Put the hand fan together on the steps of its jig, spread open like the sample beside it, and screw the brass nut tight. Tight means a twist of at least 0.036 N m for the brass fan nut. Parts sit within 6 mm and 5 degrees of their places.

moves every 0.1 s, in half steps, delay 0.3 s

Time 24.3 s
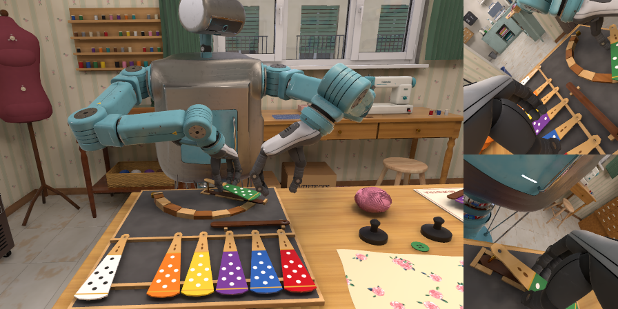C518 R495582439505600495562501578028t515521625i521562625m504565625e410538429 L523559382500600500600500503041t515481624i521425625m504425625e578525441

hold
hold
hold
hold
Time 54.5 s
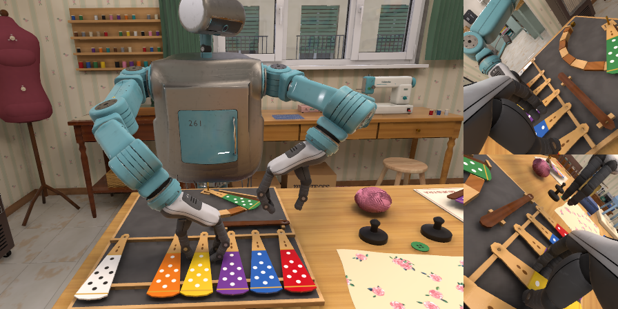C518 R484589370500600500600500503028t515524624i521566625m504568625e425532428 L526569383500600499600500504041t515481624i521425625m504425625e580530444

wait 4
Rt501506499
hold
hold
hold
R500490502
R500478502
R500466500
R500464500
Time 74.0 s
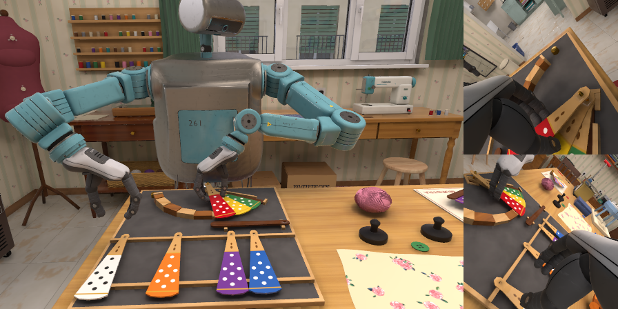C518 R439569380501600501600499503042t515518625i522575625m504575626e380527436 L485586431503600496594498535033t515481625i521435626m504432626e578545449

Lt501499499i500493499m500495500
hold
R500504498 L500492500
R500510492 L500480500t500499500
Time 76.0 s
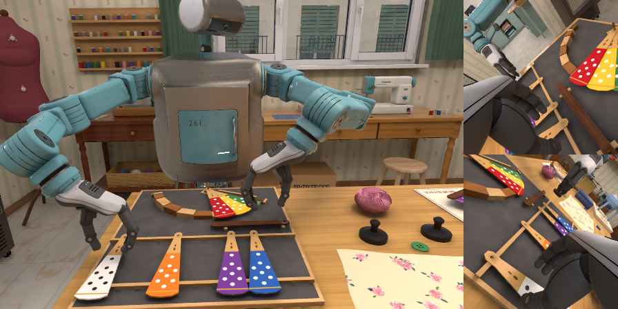C518 R440582369501600500600499503042t515518625i522575625m504575626e393530431 L520570385500600501600500506043t515482624i521424625m504425625e580531444

hold
L500500500
hold
R500504500
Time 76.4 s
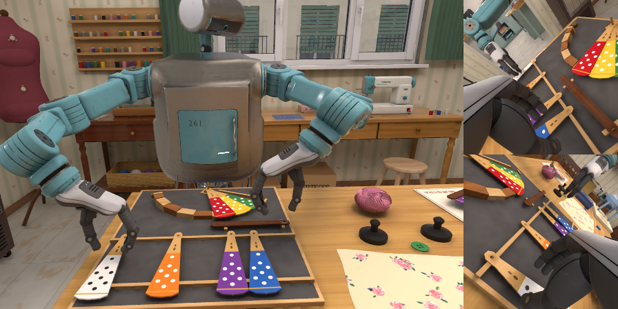C518 R440582369501600500600499503042t515518625i522575625m504575626e393530431 L522570382500600501600500504043t515482624i521424625m504425625e578530442

R500512500
R498520500
R498528500500502502500 L500500500500502500500
R498528498
R498524498
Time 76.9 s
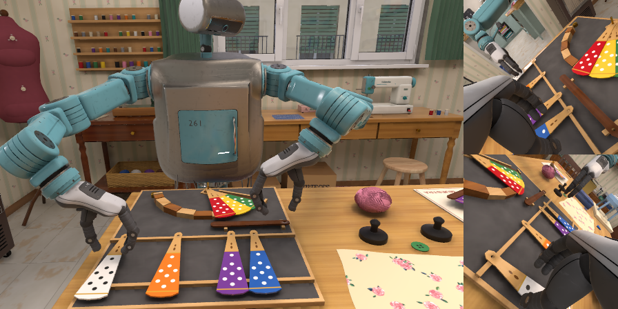C518 R440583369501600500600499503042t515518625i522575625m504575626e394531431 L523569382500600501600500504043t515482624i521424625m504425625e578530442

R500516500
hold
hold
Ri499500500
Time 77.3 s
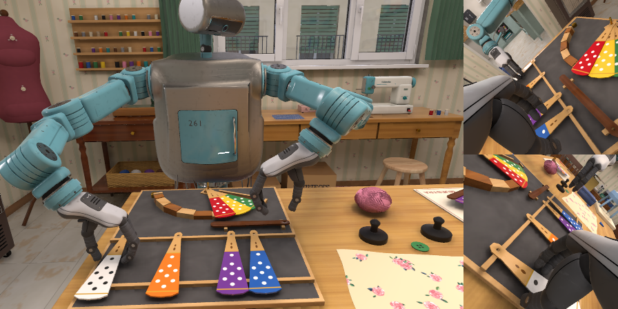C518 R439588369500600500600500502042t515518625i522575625m504575626e395533431 L523570382500600501600500503043t515482624i521424625m504425625e578530442

hold
Rt500507500i500495500m500495500
hold
Ri500495500m500494500
R500504500t500507499i500495500m500494500
Rt500507499i500495500m500495500
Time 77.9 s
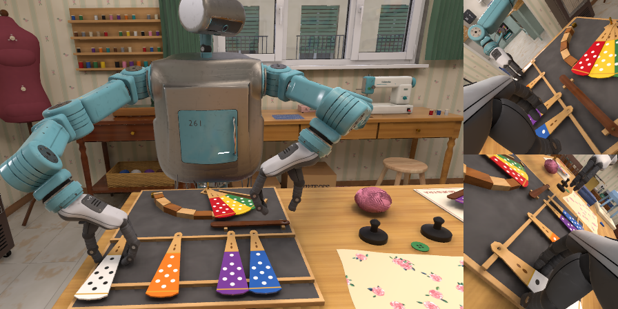C518 R440589369500600500600500502038t515520625i521573625m504573626e395533431 L523569382500600501600500503043t515482624i521424625m504425625e578530442

Ri500495500m500494500
Rt500501500i500494500m500500499
Ri500494500
Rt500505499i500497499m500497499
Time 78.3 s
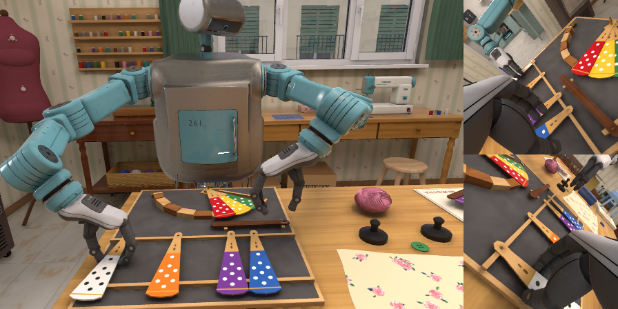C518 R440589369500600500600500503029t515523625i521567626m504567626e395533431 L523569382500600501600500503043t515482624i521424625m504425625e578530442

Rt501510498i500496498m500495499
Rt501512497i499495498
hold
Ri499494499m501495499
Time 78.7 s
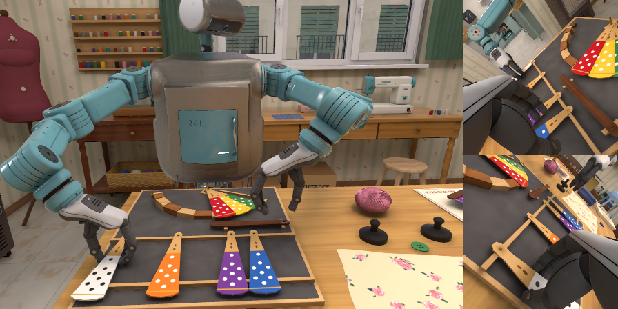C518 R440589369500600500600500502028t515523625i521566626m504567625e395533431 L523569382500600501600500503043t515482624i521424625m504425625e578530442

hold
hold
Rt502510498i500497499
hold
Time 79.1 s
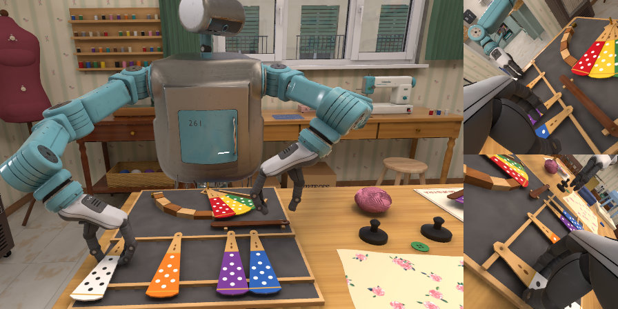C518 R440589369500600500600500503027t515524624i521565626m504566626e395533431 L523569382500600501600500503043t515482624i521424625m504425625e578530442

hold
Rm500497499
Rt500511498
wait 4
R500490500
R500478500
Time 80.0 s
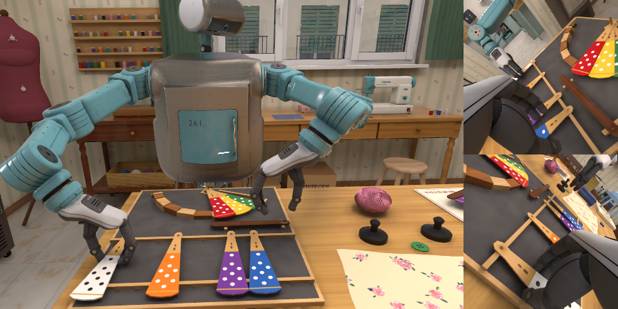C518 R440589369500600500600500503027t516524624i521566625m504567626e395533431 L523569382500600501600500503043t515482624i521424625m504425625e578530442

R500466500
R500466500
R498478500
R500492500
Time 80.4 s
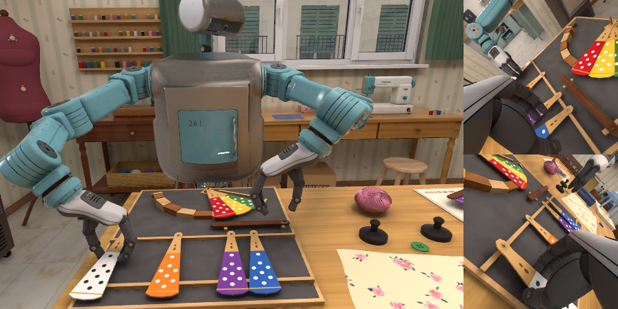C518 R440585369500600500600500503027t516525624i521567626m504567626e394532431 L523569382500600501600500503043t515482624i521424625m504425625e578530442

hold
hold
R506500510498500500500
R516498522
R529498541498498498500e464502515
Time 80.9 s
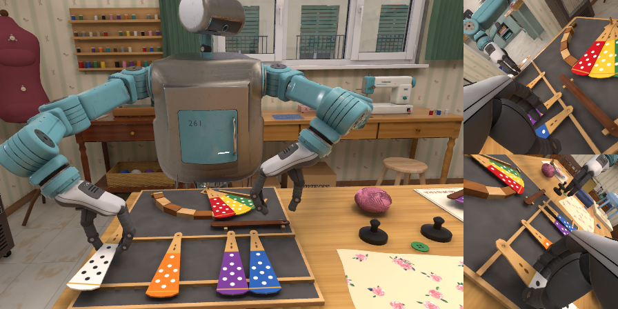C518 R439582369500600500600500502027t516525624i521567626m504567626e393530431 L523569382500600501600500503043t515482624i521424625m504425625e578530442

R543496557498496498500
R553496573496496498500
R558496583496496498500
R560496587496494498500
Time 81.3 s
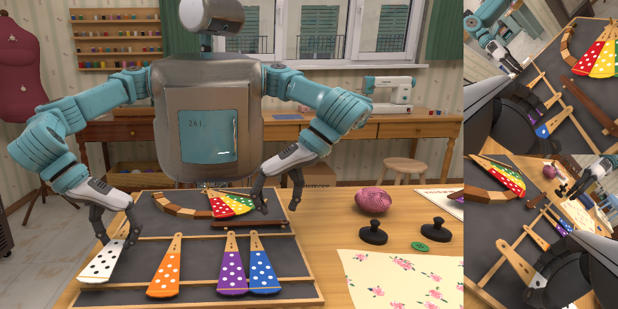C518 R444582375500600499600500503027t516525624i521567626m504567626e386531434 L523569382500600501600500503043t515482624i521424625m504425625e578530442

R562494585498494498500e482498510
R562494585498494498500
R560494585496494498500
R560496585496494498500
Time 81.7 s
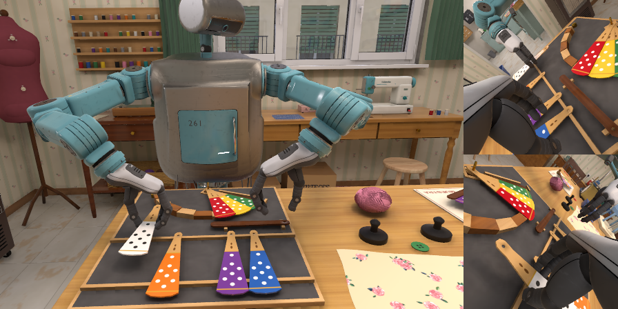C518 R456581392501600496600499507027t516525624i521567626m504567626e380532438 L523569382500600501600500503043t515482624i521424625m504425625e578530442

R558496583498494498500
R553496571498496498500
R543498559498496498500
R535500549
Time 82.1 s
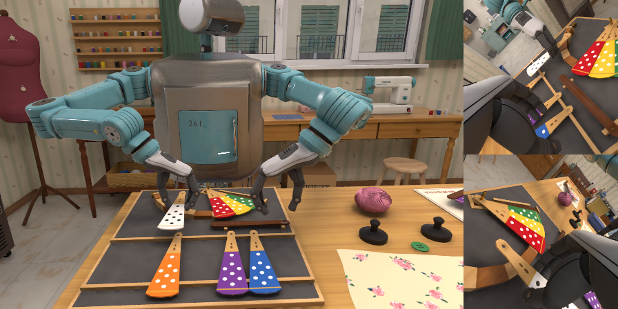C518 R468580408502600493599499510027t516525624i521567626m504567626e379532438 L523569382500600501600500503043t515482624i521424625m504425625e578530442

R529502543e516500492
R523504532
R518504522
R510504512
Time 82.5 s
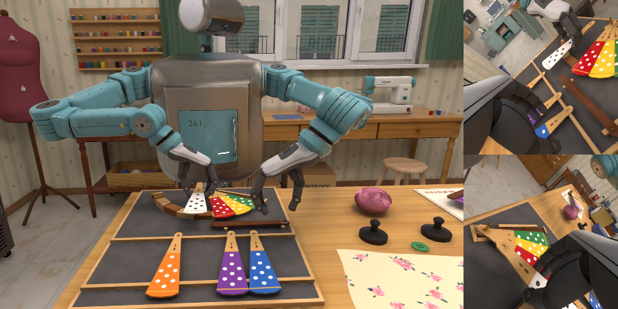C518 R478579423503600492599498513027t516525624i521567626m504567626e384534436 L523569382500600501600500503043t515482624i521424625m504425625e578530442

hold
hold
R500500500
hold
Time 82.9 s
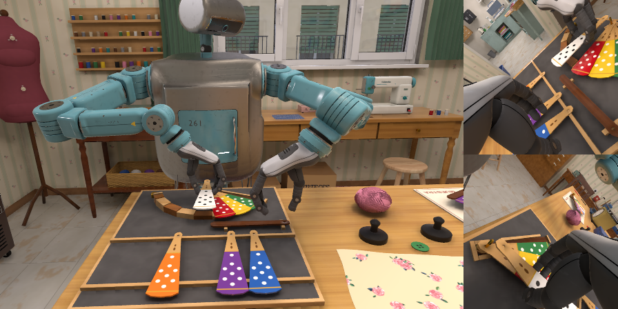C518 R481580427503600492599498513027t516525624i521567626m504567626e385534435 L523570382500600501600500503043t515482624i521424625m504425625e578530442

R500502506
R500504512
R500504514
R500504514
R500504512498498500500
R502504510
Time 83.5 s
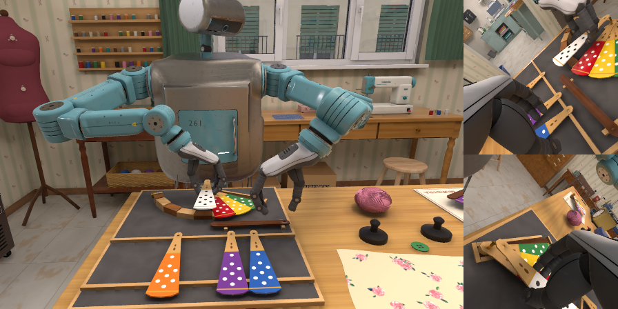C518 R481581429503600492599498513027t516525624i521567626m504567626e385535436 L523569382500600501600500503043t515482624i521424625m504425625e578530442

R502504506500500500500
R500504502
R500506500
R500508500
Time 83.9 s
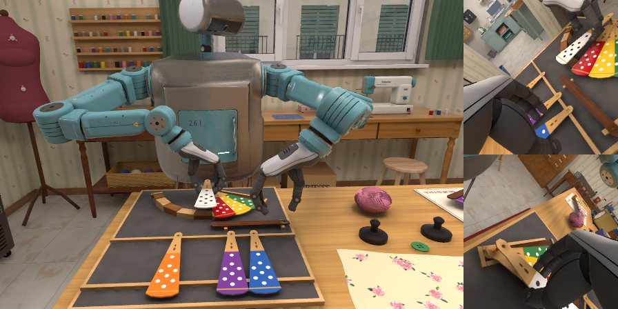C518 R481582431503600491599498514027t516525624i521567626m504567626e385535436 L523569382500600501600500503043t515482624i521424625m504425625e578530442

R500508500
R500506500
hold
R500502500
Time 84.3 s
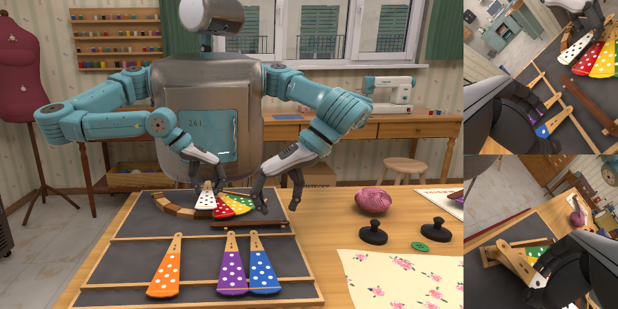C518 R481583431503600491599498514027t516525624i521567626m504567626e385536436 L523569382500600501600500503043t515482624i521424625m504425625e578530442

hold
hold
R500504500
R500508500
R500510500
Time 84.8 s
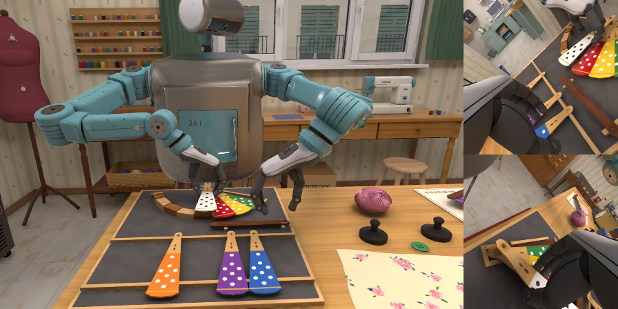C518 R481584431503600491599498514027t516525624i521567626m504567626e385537436 L523569382500600501600500503043t515482624i521424625m504425625e578530442

R500508500
R500506500
hold
R500500500
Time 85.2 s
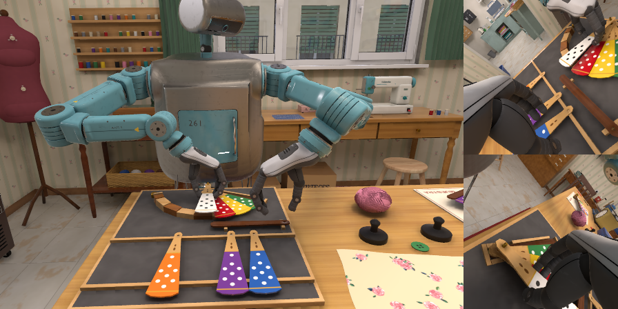C518 R481585431503600491599498513027t516525624i521567626m504567626e385537437 L523569382500600501600500503043t515482624i521424625m504425625e578530442

hold
Rt501507498i500497499m500497499
Rt500502500i500499500m500499500
Rt500499500i500501500m500501500
Rt500499500i500501500m500501500
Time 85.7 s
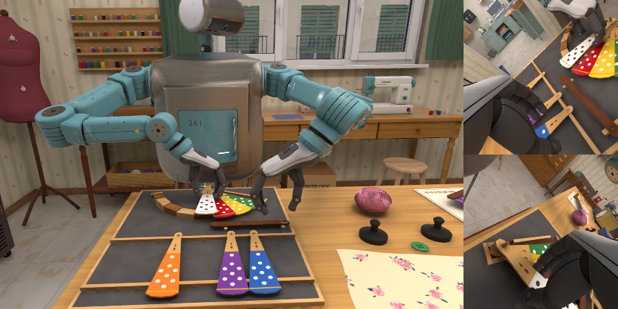C518 R481586431503600491599498514027t516525624i521567626m504567626e385538437 L523569382500600501600500503043t515482624i521424625m504425625e578530442

Rt500498500i500502500m500502500
Rt500498500i500503500m500503500
Rt500495500i500507500m500506500
Rm500506500
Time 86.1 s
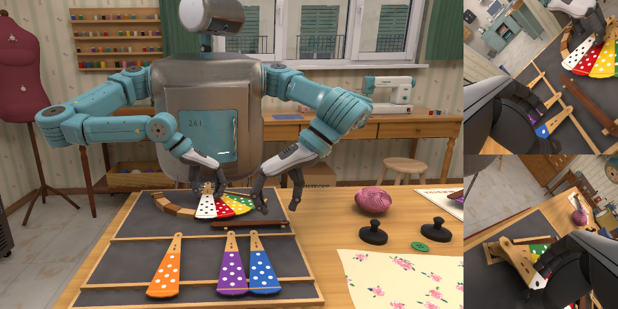C518 R481586431503600491599498514031t516523625i521568626m504569626e385538437 L523569382500600501600500503043t515482624i521424625m504425625e578530442

Rt499497500m500504499
hold
hold
hold
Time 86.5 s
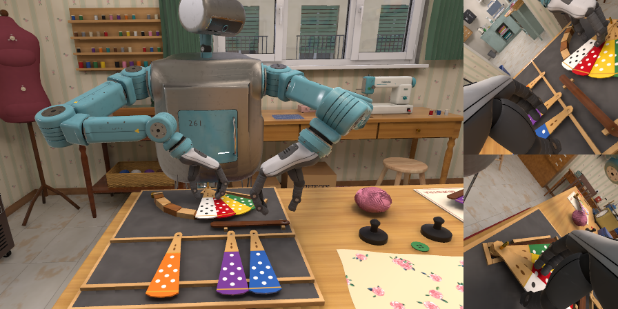C518 R481586431503600491599498514041t516519625i521575626m504575626e385538437 L523569382500600501600500503043t515482624i521424625m504425625e578530442

R500498500 L500502500
R500488500 L494506494
R498472498 L488514488
R490456488 L476526476
R482448476 L469538467
R463460451502502502500 L463542463
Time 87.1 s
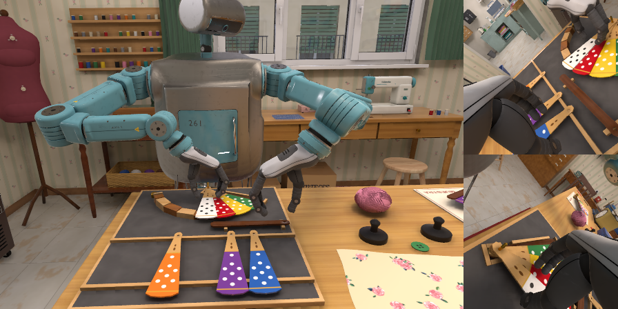C518 R481584431503600491599498514042t515518625i521575626m504576625e385537437 L522570381500600501600500503043t515482624i521424625m504425625e577530442

R447476427504504502500 L465542465
R436486415506506500500 L472532473
R434488411504506500500 L482520484
R434488409504504502500e486484506 L492508492
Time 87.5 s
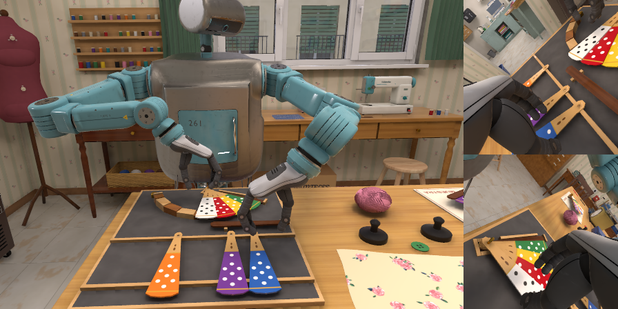C518 R474575421502600492599499512042t515518625i521575626m504576625e380531437 L514579374500600501600500503043t515482624i521424625m504425625e564532436

R434490409504504502500
R432490409504506502500
R432490411504506502500
R438488415504504502500
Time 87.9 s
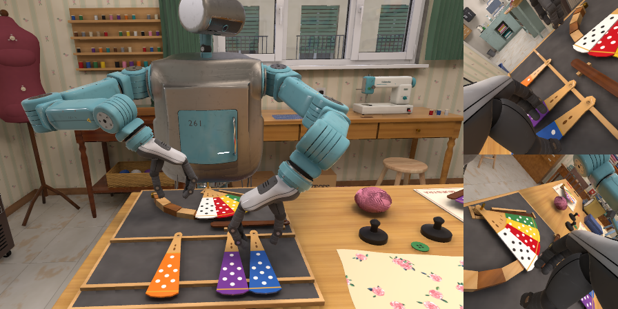C518 R462572404502600496600498509042t515518625i521575626m504576625e377529439 L512582372500600501600500503043t515482624i521424625m504425625e560533435

R445490425504504504500
R459494445
R475496466500502502500
R488498484 L500500500
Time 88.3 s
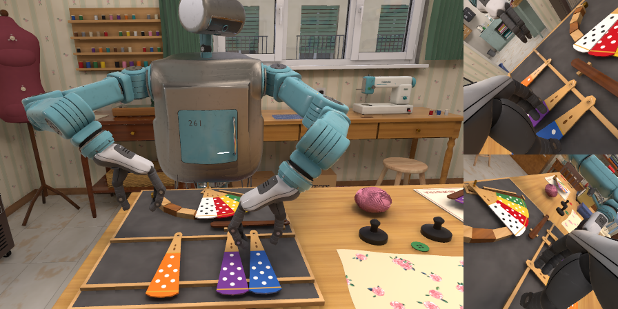C518 R448570386501600499600499506042t515518625i521575626m504576625e379527437 L512582371500600501600500503043t515482624i521424625m504425625e560533435

hold
hold
L498504502500498500500
L496508504
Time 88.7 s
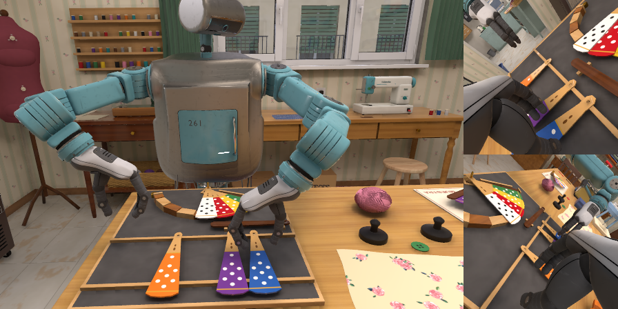C518 R443569380500600500600500504042t515518625i521575626m504576625e382526435 L512582371500600501600500503043t515482624i521424625m504425625e560533435

L498510504498498500500
L498508504
hold
L498502502
hold
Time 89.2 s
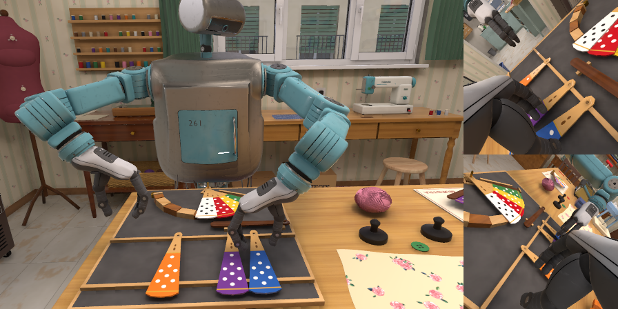C518 R443569380500600500600500504042t515518625i521575626m504576625e382526435 L511583372500600500600500504043t515482624i521424625m504425625e561534435

hold
L502510500
L500522500
L500526500
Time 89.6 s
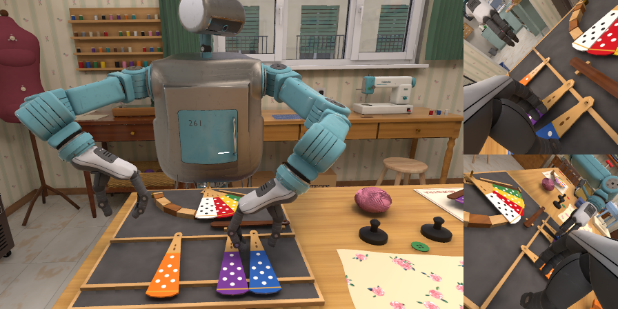C518 R443569380500600500600500504042t515518625i521575626m504576625e382526435 L511584372500600500600500505043t515482624i521424625m504425625e561534436

L500524500e498504500
L500514500
hold
hold
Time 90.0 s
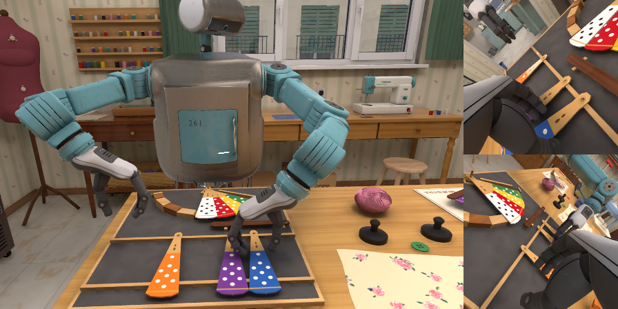C518 R443569380500600500600500504042t515518625i521575626m504576625e382526435 L511588372500600500600500505043t515482624i521424625m504425625e560536436

Lt500495500i500504500m500505500
hold
Li500504500m500505500
Lt500496500i500504500m500505500
Lt500495500i500504500m500505500
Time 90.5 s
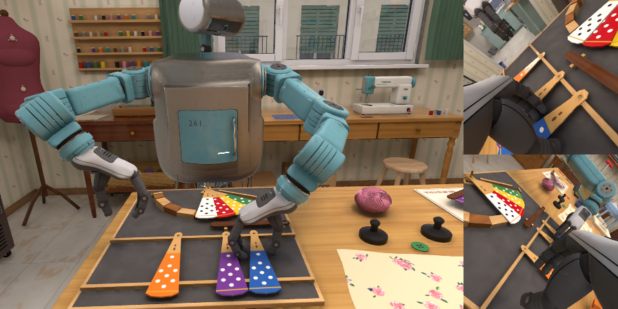C518 R443569380500600500600500504042t515518625i521575626m504576625e382526435 L511589372500600500600500505039t515481624i521426625m504427625e561536436

Li500504500m500505500
Lt500494500i500504500m500505500
Lt500499500i500504500m500501500
L498504500i500504500
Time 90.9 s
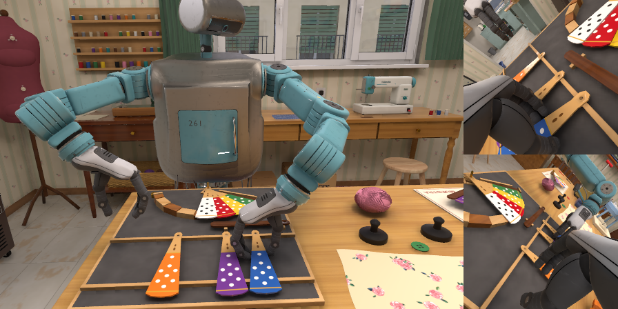C518 R443569380500600500600500504042t515518625i521575626m504576625e382526435 L511589372500600500600500505033t515479625i521431625m504432625e561536436

Li500504500m500499499
Li500504500
Lt500496499i499500500m500501500
Lt500492499i500502500m500502500
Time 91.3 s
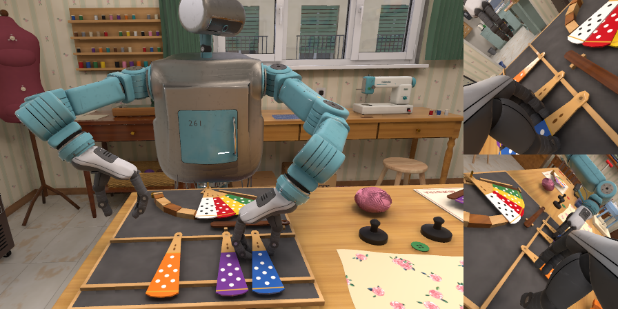C518 R443569380500600500600500504042t515518625i521575626m504576625e382526435 L511589372500600500600500505029t515479625i521436625m504434626e560536436

Lt501488498i500504499m500504500
Lt501488498i500505498m500504499
Lt501488498i500506498m500505499
hold
hold
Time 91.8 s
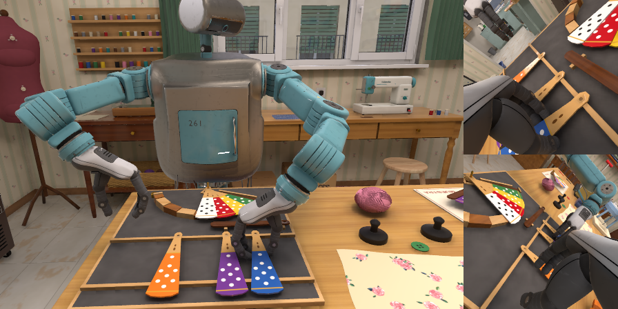C518 R443569380500600500600500504042t515518625i521575626m504576625e382526435 L511589372500600500600500505026t515477625i521437625m504435626e560536436

Lt501492498
Lm500503499
hold
hold
Lt501491499
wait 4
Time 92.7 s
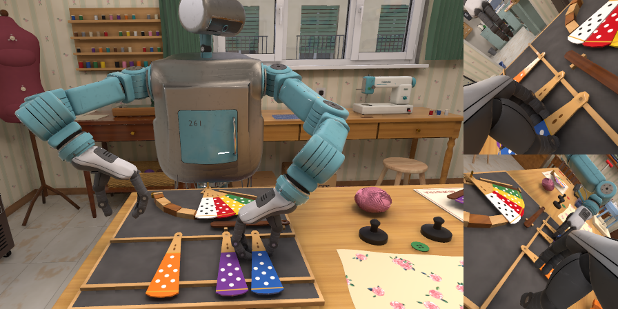C518 R443569380500600500600500504042t515518625i521575626m504576625e382526435 L511589372500600500600500505026t515478625i522438625m504435625e560536436

L500490500
L500478500
L500466498
L500466500
L500476500
hold
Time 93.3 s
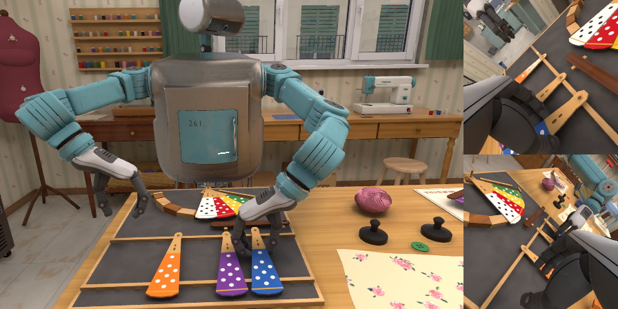C518 R443569380500600500600500504042t515518625i521575626m504576625e382526435 L511586372500600500600500505026t516478625i522438625m504435626e561534436

hold
Lt500491498
hold
L496494506
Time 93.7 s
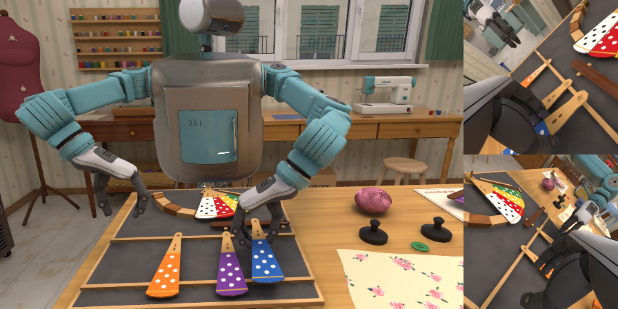C518 R443569380500600500600500504042t515518625i521575626m504576625e382526435 L511582372500600500600500505026t516478625i522438625m504435626e562533436

L488488516
L477488534498504500500
L469490549498508500500
L459494565498510500500
L451498579496512500500e530508515
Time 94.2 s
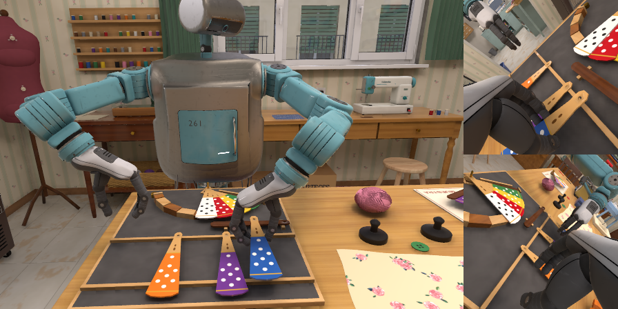C518 R443569380500600500600500504042t515518625i521575626m504576625e382526435 L509580375500600500600500504026t515478625i522438625m504435626e565534437

L444500585496516502500e526506514
L444498585498516502500
L444498587498516500500
L444498587496516500500
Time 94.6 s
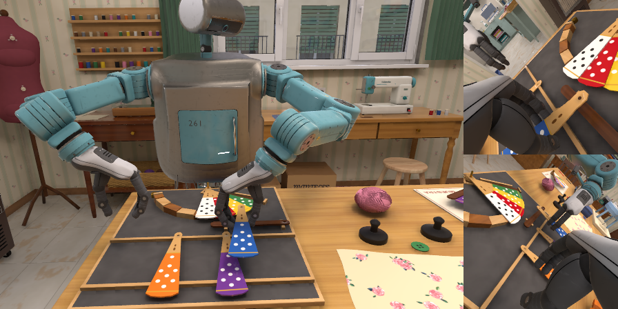C518 R443569380500600500600500504042t515518625i521575626m504576625e382526435 L501579387500600497600499498026t515478625i522438625m504435626e570535439

L444498585496516502500
L446500583498514502500
L453500571498512500500
L461500559498510500500
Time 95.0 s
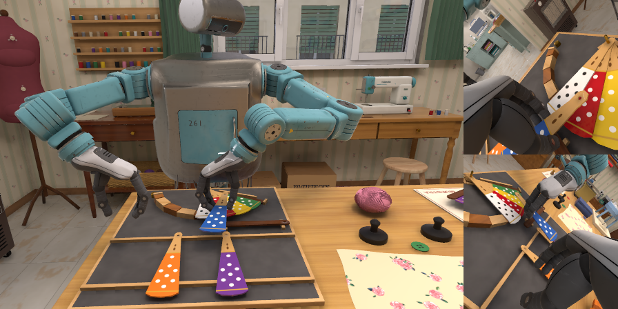C518 R443569380500600500600500504042t515518625i521575626m504576625e382526435 L488579408500600493599499484026t515478625i522438625m504435626e571537441

L469502549500506500500
L473506542500504500500e488500496
L479506532
L486504524
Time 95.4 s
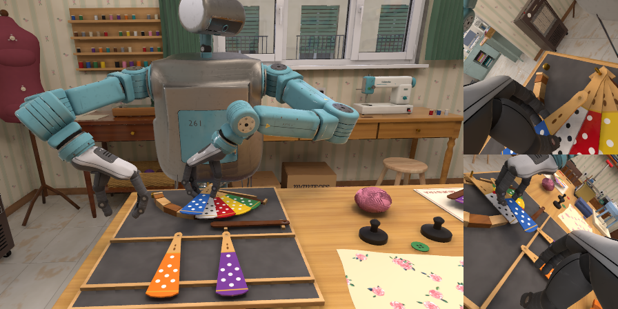C518 R443569380500600500600500504042t515518625i521575626m504576625e382526435 L478579422499600492597499476026t515478625i522438625m504435626e568539440

L492502514
hold
hold
hold
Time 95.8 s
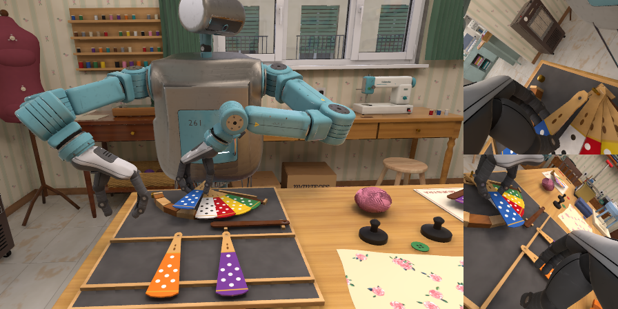C518 R443569380500600500600500504042t515518625i521575626m504576625e382526435 L475580428499600491597499475026t515478625i522438625m504435626e567539440

L502502506
L504504512502500502500
L504506516
L504506516
L504504514
